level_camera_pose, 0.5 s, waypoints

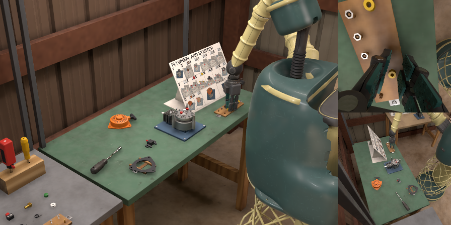R 343 1251 2221, 0 100 -1, 36 -1 -93, 23. Base. Camera 1279, 0 50 86, 100 0 0
R586813805500600499536499407023 B500500500

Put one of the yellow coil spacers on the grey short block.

R586813805500600500536500407000
